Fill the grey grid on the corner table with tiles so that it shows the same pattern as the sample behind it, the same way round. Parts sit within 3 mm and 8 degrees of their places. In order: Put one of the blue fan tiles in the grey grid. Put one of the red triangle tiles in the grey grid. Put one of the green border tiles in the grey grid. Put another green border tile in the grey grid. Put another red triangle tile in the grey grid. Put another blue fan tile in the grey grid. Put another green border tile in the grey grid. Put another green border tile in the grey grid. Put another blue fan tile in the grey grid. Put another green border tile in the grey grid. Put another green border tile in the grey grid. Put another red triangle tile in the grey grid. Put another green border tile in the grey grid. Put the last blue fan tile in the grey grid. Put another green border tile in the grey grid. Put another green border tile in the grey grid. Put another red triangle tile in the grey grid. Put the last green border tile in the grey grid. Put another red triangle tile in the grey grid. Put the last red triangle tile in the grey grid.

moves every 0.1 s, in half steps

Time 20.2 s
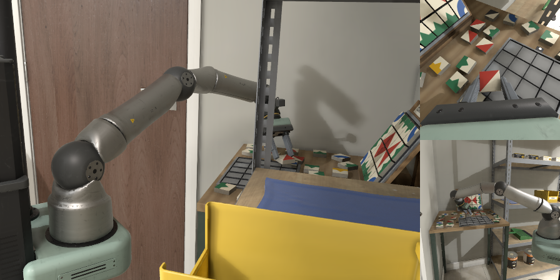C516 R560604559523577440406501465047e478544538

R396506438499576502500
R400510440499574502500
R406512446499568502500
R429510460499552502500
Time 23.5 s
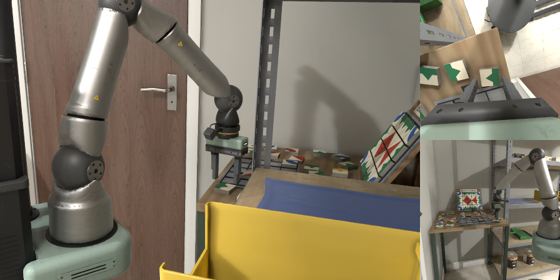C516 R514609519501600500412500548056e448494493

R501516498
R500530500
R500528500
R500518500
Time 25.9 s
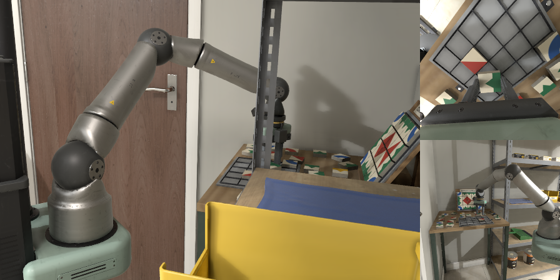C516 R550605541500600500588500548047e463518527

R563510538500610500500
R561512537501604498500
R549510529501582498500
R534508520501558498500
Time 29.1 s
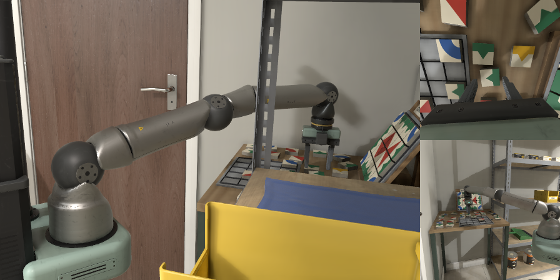C516 R588609552500600500599500483056e505559518

R500528500
R500530500
R500520500
R499510502
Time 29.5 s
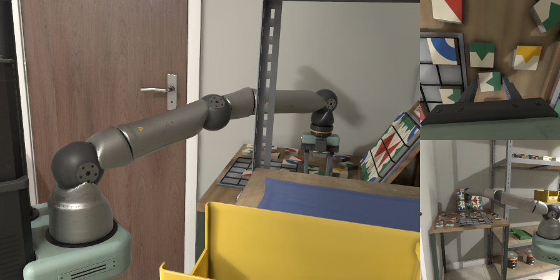C516 R588615552500600500599500483056e503560520

R500506500
hold
hold
R499500502500500500481
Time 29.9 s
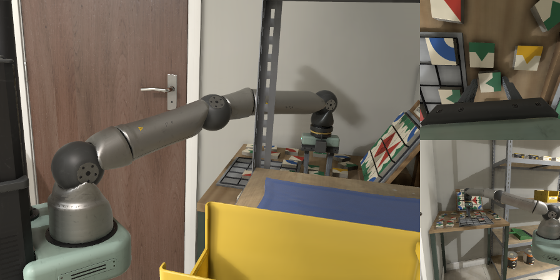C516 R588615552500600500599500483054e503560520

hold
R500500500
hold
R500496500
R500474500
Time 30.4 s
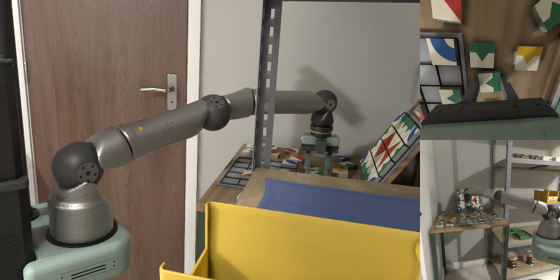C516 R587614552500600500599500483047e503560520

R497452501
R480456508500504500500
R458474520500506500500
R431488532498510499500e413436572
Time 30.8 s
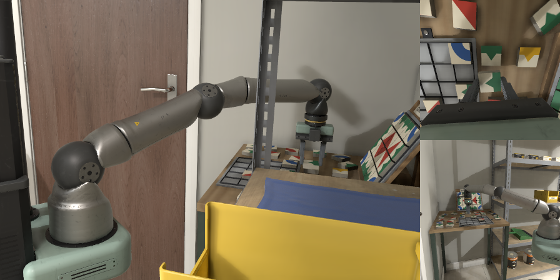C516 R583607555500600501598500481047e498553523

R415498535498512499500e402440575
R427506531500510500500
R451510520500508500500
R476506509
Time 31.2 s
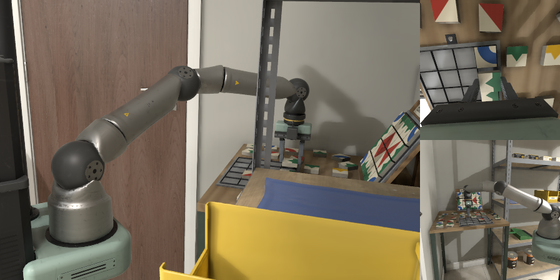C516 R567608561500600500596500473047e481543535

R490502505
hold
hold
R502514501
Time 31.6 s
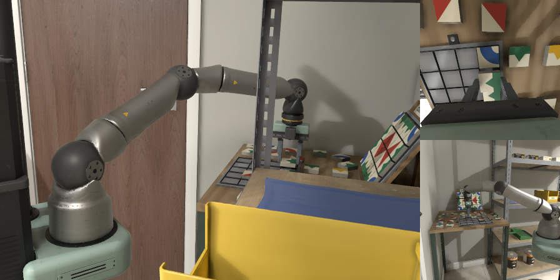C516 R567608561500600500596500473047e480542536

R502526501
R502526501
R500516500500498500500
R500510500
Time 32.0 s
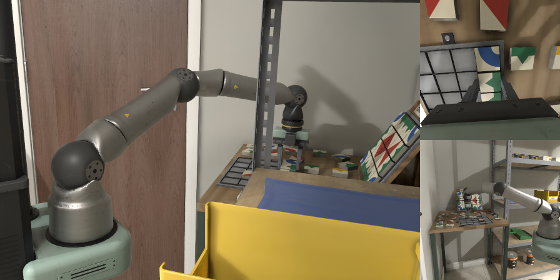C516 R567613561500600500596500473047e481544536

R500506500500500500515
R500504500500500500509
hold
hold
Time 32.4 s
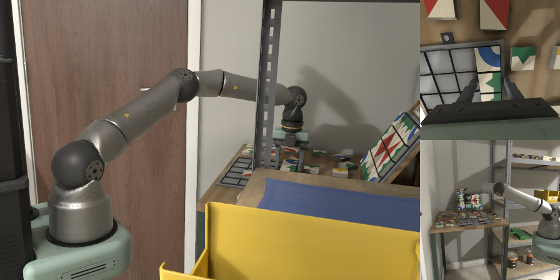C516 R567614561500600500596500473062e480544537

hold
hold
R500496500
R500480500
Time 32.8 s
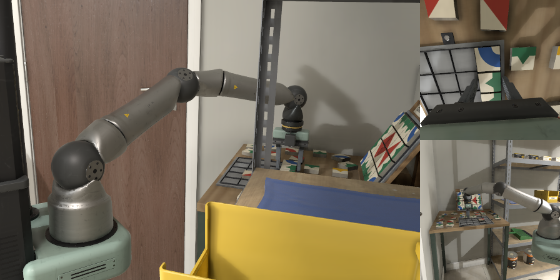C516 R567613562500600500596500473056e480544536

R501464503
R509468518505502497500
R517484539512504496500
R527490564521508492500
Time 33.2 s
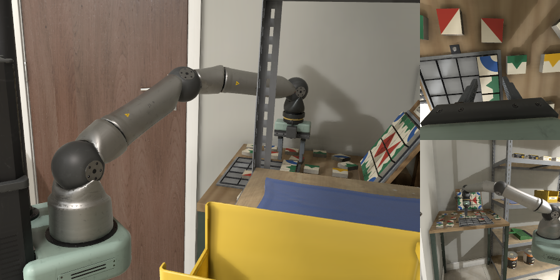C516 R570607568503600507596499471056e482543535

R536492582527510490500
R541498592529510489500
R540506589530510491500
R530508569525508494500
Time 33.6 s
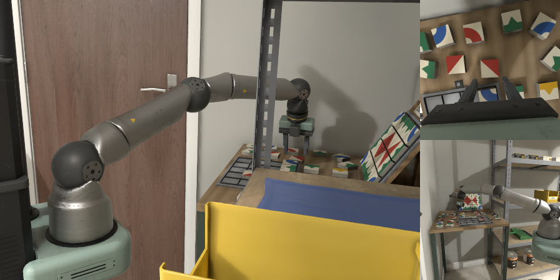C516 R577607585510596525593499465056e489550532

R520508547516504495500
R511504525509502497500
hold
hold
